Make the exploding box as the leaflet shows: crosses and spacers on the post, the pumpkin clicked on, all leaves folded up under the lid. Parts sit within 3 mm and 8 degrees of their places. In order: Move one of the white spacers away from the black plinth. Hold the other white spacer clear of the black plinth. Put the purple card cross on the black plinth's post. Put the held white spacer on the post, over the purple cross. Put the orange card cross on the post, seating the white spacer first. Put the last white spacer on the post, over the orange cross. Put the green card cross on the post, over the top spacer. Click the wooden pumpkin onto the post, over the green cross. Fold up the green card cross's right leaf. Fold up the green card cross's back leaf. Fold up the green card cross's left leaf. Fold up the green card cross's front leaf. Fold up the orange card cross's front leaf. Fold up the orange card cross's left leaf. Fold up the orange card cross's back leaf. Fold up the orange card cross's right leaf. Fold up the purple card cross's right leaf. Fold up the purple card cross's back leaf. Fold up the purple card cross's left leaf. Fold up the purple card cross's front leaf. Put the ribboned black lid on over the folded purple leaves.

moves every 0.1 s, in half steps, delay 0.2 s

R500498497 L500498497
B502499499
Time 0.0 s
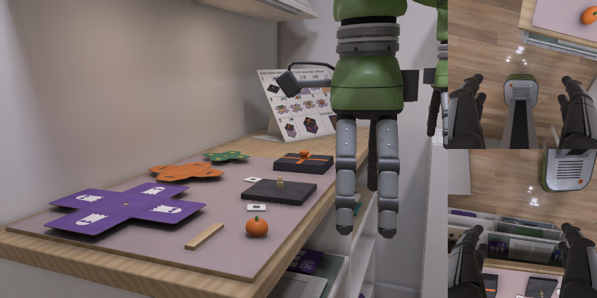C511 R609536454500600500474500404126t518426647i518574647m482574647r482426647e645501391 L534536357500600500526500596126t518574647i518426647m482426647r482574647e592489309

B508495497
L502500499 B516489495
B524484493
R498504507 B531479490
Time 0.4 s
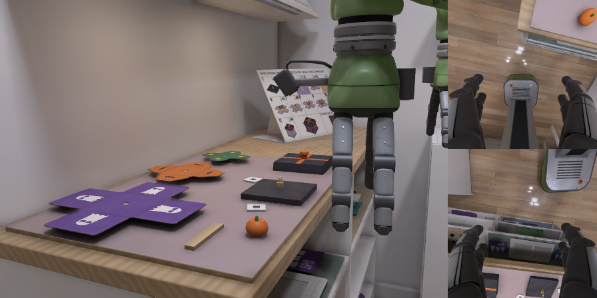C511 R609536455500600500473500404126t518426647i518574647m482574647r482426647e644501393 L533536359500600500527500596126t518574647i518426647m482426647r482574647e591489310

B538475488
B544471486
B548468484
B552465483
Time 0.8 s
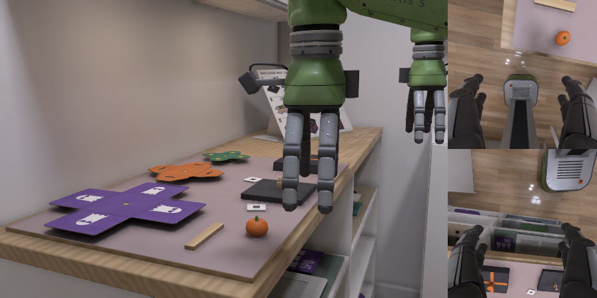C511 R602536470500600500470500405126t518426647i518574647m482574647r482426647e636501405 L523536376500600500530500595126t518574647i518426647m482426647r482574647e581489324

B555463482
B556462481
B556461481
B556462482
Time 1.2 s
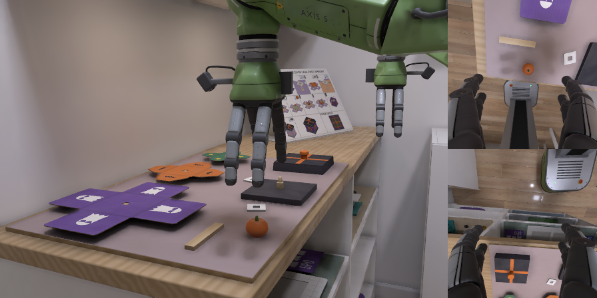C511 R592536494500600500465500406126t518426647i518574647m482574647r482426647e623501426 L508536404500600500535500594126t518574647i518426647m482426647r482574647e564489347

B555463483
B551466483
B547468484
B542472486
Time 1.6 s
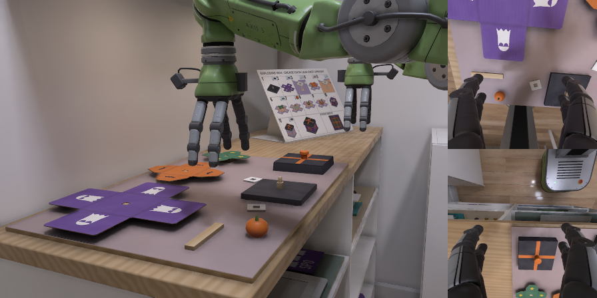C511 R583536520500600500460500408126t518426647i518574647m482574647r482426647e611501449 L494536434500600500540500592126t518574647i518426647m482426647r482574647e547489375

B536476489
B529481491
R502496493 B522485493
B514491495
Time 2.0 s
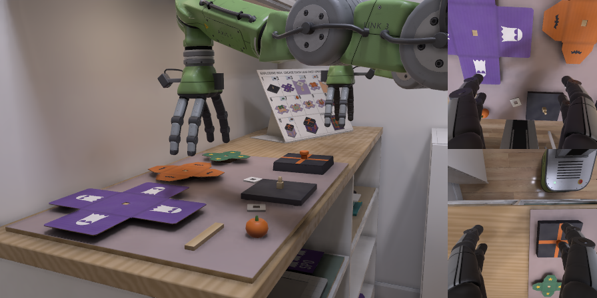C511 R577536538500600500457500410126t518426647i518574647m482574647r482426647e602501468 L486536456500600500543500590126t518574647i518426647m482426647r482574647e536489396

B506496498
hold
hold
hold
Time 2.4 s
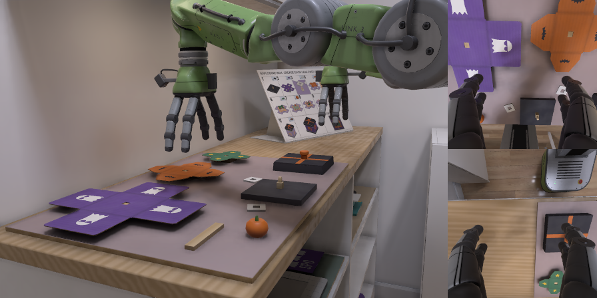C511 R576536544500600500456500410126t518426647i518574647m482574647r482426647e599501474 L483536463500600500544500590126t518574647i518426647m482426647r482574647e532489403

hold
hold
hold
hold
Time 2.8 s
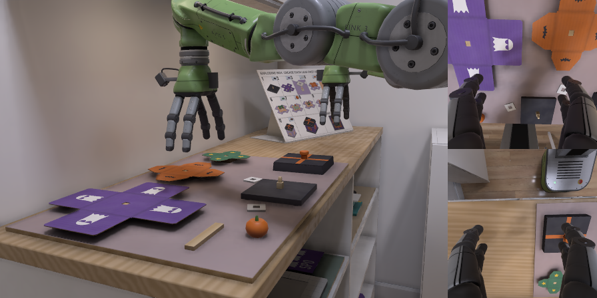C511 R576536543500600500456500410126t518426647i518574647m482574647r482426647e599501475 L484536462500600500544500590126t518574647i518426647m482426647r482574647e531489404

hold
hold
hold
hold
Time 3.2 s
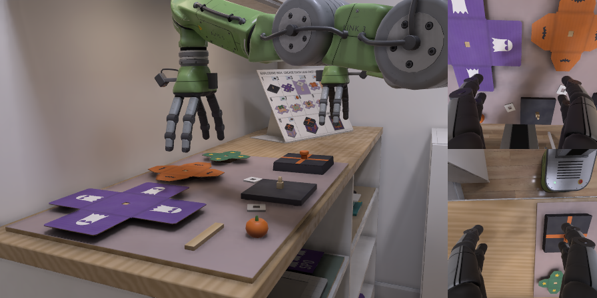C511 R576536543500600500456500410126t518426647i518574647m482574647r482426647e599501475 L483536462500600500544500590126t518574647i518426647m482426647r482574647e532489404

hold
hold
hold
R491500484500506500500t500505500i500495500m500495500r500505500 L509500488500492500500
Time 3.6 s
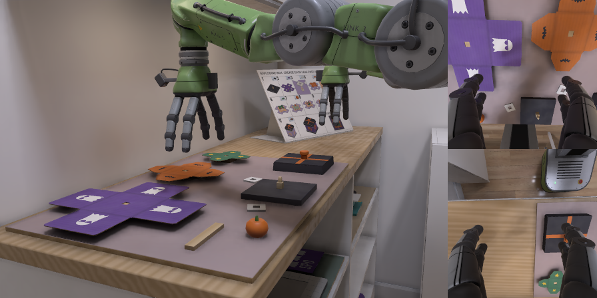C511 R576536543500600500456500410126t518426647i518574647m482574647r482426647e599501475 L483536462500600500544500590126t518574647i518426647m482426647r482574647e531489404

R477502472500512500500t500510500i500490500m500490500r500510500 L516504481500480500500
R456508455500520500500t500511500i500489500m500489500r500511500 L527508470500464500500
R437512440500528500500t500510500i500489500m500489500r500511500 L537510459500450500500
R419516423500534500500t500507500i500489500m500489500r500511500 L546514448500438500500
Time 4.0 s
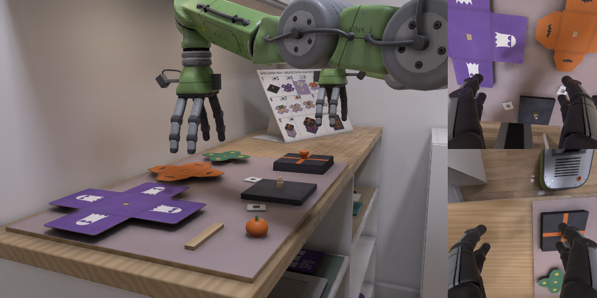C511 R573537540500600500450500413116t518434647i518566647m482566647r482434647e599502473 L485537460500600500535500594126t518574647i518426647m482426647r482574647e533490402

R409516413500540500500t500505500i500489500m500489500r500511500 L553518440500428500500
R404518409500542503500t500505500i500489500m500489500r500511500 L556520438500424500500
R404520409500544503500t500506500i500489499m500489499r500511499 L557520439499422498500
R404520409498544501500t500507500i500489495m500489495r500511495 L557520439499422498500
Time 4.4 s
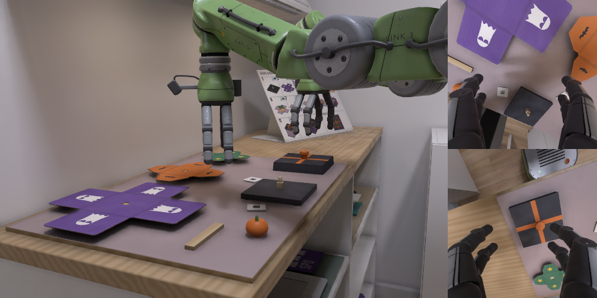C511 R555540524501600500429501429093t518443647i518553647m482553647r482447647e598505467 L495540449499600501488499599126t518574647i518426647m482426647r482574647e541497392

R403520411498542501500t500508499i500489489m500489489r500512489 L555520441499424498500
R403518411500542503500t500509498i500488485m500488485r500512485e468514497 L550518447499432498500
R405518411500542503500t500509495i500489489m500489489r500511489e465508497 L543516455498444497500e519512476
R414516419498538504500t500509491i500496494m500496494r500503494 L532512466498458497500
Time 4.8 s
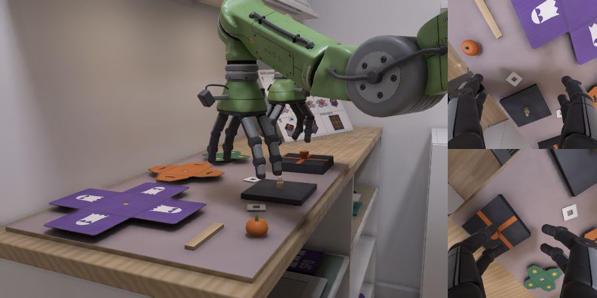C511 R534545505501600501411501455069t518452646i518537639m482537639r482463639e594509464 L507544437499600501438499578126t518574647i518426647m482426647r482574647e551505380

R427512433498532504500t500510488i500497498m500497498r500503498e463500498 L520508477499472498500
R451508455500524503500t500511489i500497499m500497499r500503499e475490496 L512506489499486498500e507510492
R471504472500514503500t500509493 Le500506500
R486502485t500504502i500492498m500492498r500508498 L503500498
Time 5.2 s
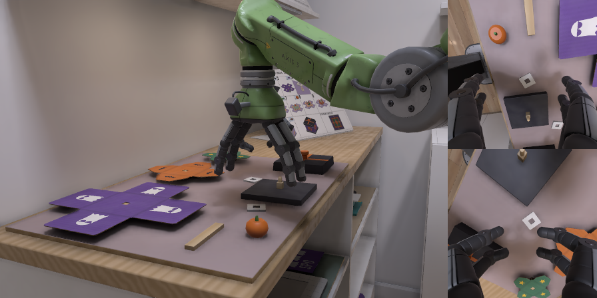C511 R517548489501600500402501479048t518466635i518530631m482530631r482470631e586510463 L513546431500600500419500558126t518574647i518426647m482426647r482574647e557508373

R492500493498504501500t500494504i500499500m500499500r500501500
R498500497t500499499e498492501 L502498499
Rt500502496e502492499
hold
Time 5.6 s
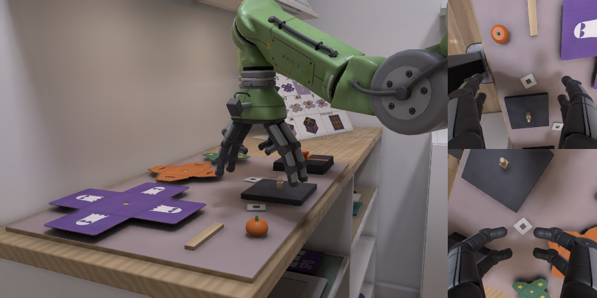C511 R514549487501600500401501485041t518468635i518525630m482525630r482475630e583510463 L513547431501600500418501558126t518574647i518426647m482426647r482574647e557509373

R502500499
Rt500502499
Rt500501500
Rt500501500
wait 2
R503498498 L503498498
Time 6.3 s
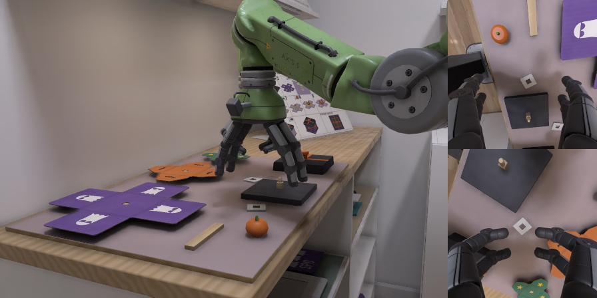C511 R514549486500600500401500485038t518473631i518527630m482527630r482473630e584509463 L513547431501600500418501558126t518574647i518426647m482426647r482574647e557509373

hold
hold
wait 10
R502510499501502502500 Lt500494500i500506500m500506500r500494500
R502524499501504502500 Lt500489500i500511500m500511500r500489500
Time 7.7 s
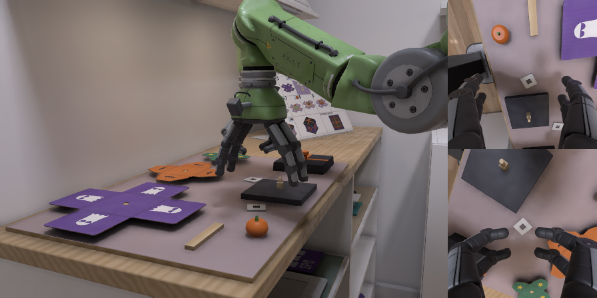C511 R514549486500600500401500485038t518473631i518527630m482527630r482473630e584509463 L513547430501600500418501558126t518574647i518426647m482426647r482574647e557509373

R502540499500506500500 Lt500489500i500512500m500512500r500488500
R500552500500508500500 Lt500491500i500511500m500511500r500489500
R500552500500508503500 Lt500494500i500511500m500511500r500489500
R503546500500506503500 Lt500495500i500511500m500511500r500489500
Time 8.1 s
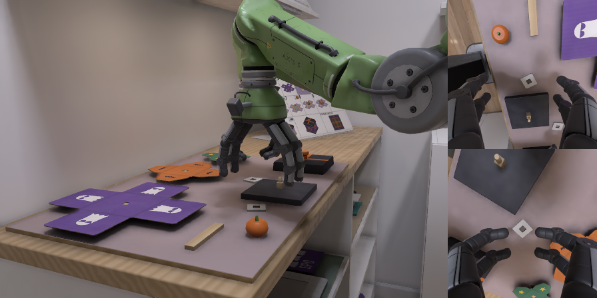C511 R514554486500600500401500487038t518473631i518527630m482527630r482473630e584512462 L513546430501600500418501558111t518564647i518436647m482436647r482564647e557509373

R503534500501504502500 Lt500495500i500511500m500511500r500489500
R503524498 Lt500493500i500511498m500511498r500489498
R502512499 Lt500492499i500511493m500511493r500489493
R502504499 Lt500491500i500512488m500512488r500488488
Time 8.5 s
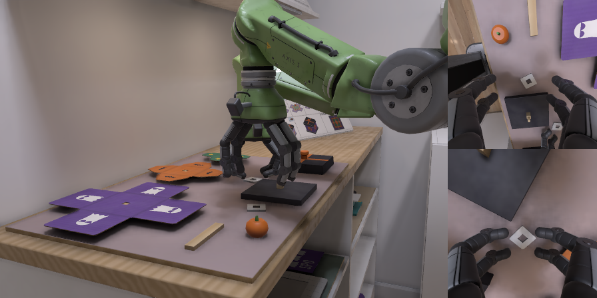C511 R514564487500600500400500492038t518473631i518527630m482527630r482473630e586518462 L513547430501600500418501558090t518556647i518450647m482450647r482550647e557509373

Lt500491498i500512486m500512486r500488486
Lt500491494i500511490m500511490r500489490
Lt500491490i500504495m500504495r500496495
Lt500491488i500503499m500503499r500497499
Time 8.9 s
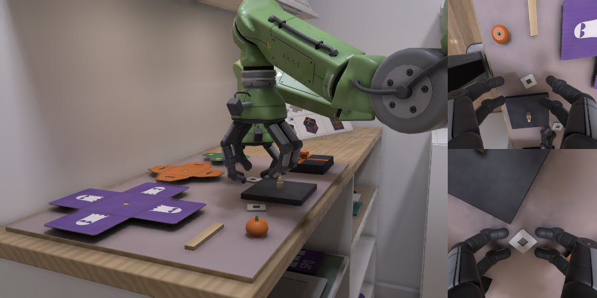C511 R514566486500600500400500492038t518473631i518527630m482527630r482473630e586519462 L513546430501600500418501558063t518545646i518466635m482466635r482534635e557509373

Lt500489490i500502500m500502500r500498500
Lt500492496i500501500m500501500r500499500
Lt500498503i500509497m500509497r500491497
Lt500506504i500501500m500501500r500499500
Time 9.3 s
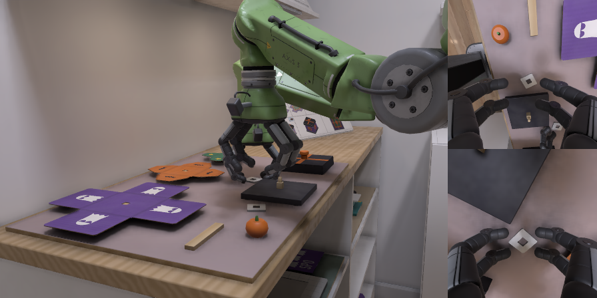C511 R514566487499600500400499492038t518473631i518527630m482527630r482473630e586519462 L513546430501600500418501558045t518532633i518472631m482472631r482528631e557509373

Lt500500497
Lt500497495
Rt500505500i500495500m500495500r500505500
Lt500498499
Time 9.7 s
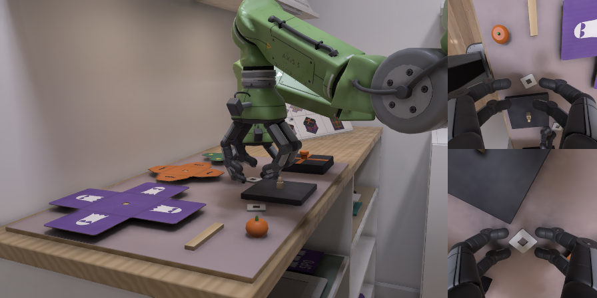C511 R514566487499600500400500492038t518473631i518527630m482527630r482473630e586519462 L513547430501600500418501558041t518532635i518475630m482475630r482525630e557509373

Ri500495500m500495500r500505500 Lt500499500
Rt500502500i500495500m500495500r500505500 Lt500499500
Rt500502500i500495500m500495500r500505500
Rt500502500i500495500m500495500r500505500
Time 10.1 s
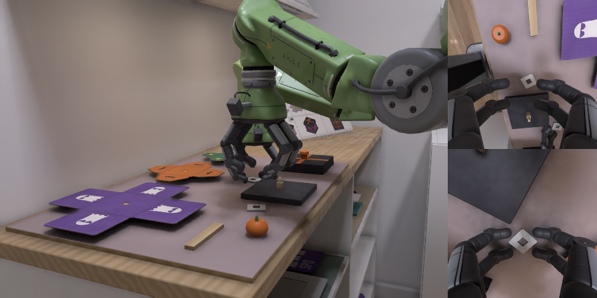C511 R514566487499600500400500492029t518477631i518522630m482522630r482478630e586519462 L513547430501600500418501558038t518528631i518473631m482473631r482527631e557509373

Rt500503500i500495500m500495500r500505500
Rt500504500i500495500m500495500r500505500
Rt500504500i500495500m500495500r500505500
Rt500504500i500501500m500500501r500500501
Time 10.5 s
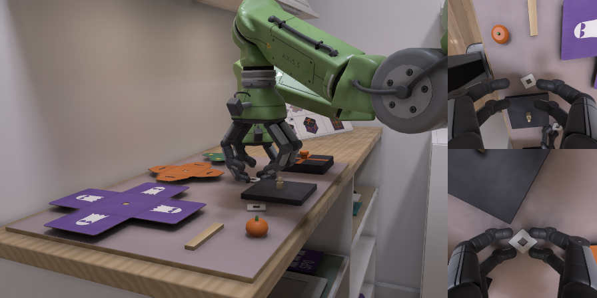C511 R514566487499600500400500492021t518480631i518517630m482517630r482483630e586519462 L513546430501600500418501558038t518527631i518473631m482473631r482527631e557509373

Rt500504500i500501500m500501500r500500499
Rt500504500r500500499
Rt500500499i500496498m500495498r500504498
Rt500500498i500494497m500493497r500505498
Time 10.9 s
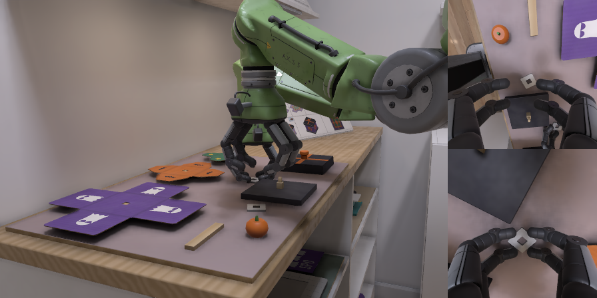C511 R514566487499600500400500492015t518484631i518516631m482515631r482485631e586519462 L513546430501600500418501558038t518527631i518473631m482473631r482527631e557509373

R502496499
R502488499t500501499i500495498
R502476499i500496499m500495498
R502464499
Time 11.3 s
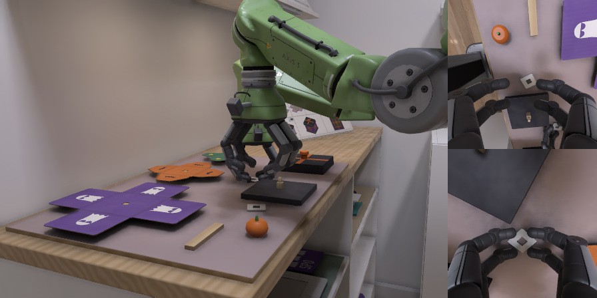C511 R514566487500600500400500492015t518484630i518515630m482515631r482484631e586519462 L513547430501600500418501558038t518527631i518473631m482473631r482527631e557509373

R502452499
R502442499
R500442500
R502456499t500502499m500494497r500507497
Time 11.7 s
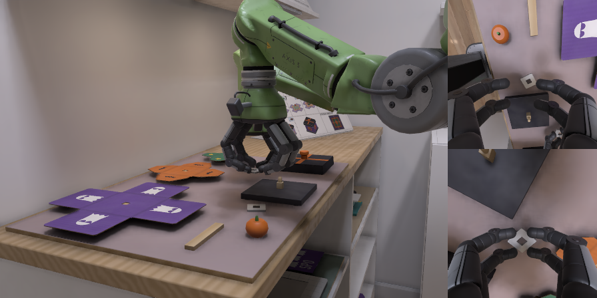C511 R514559486499600500400499492015t518484630i518515630m482515631r482484631e585516462 L513547430501600500418501558038t518527631i518473631m482473631r482527631e557509373

R502472499i500495498e497474502 Le500502500
hold
R502496499i500496499m500495497r500506497
hold
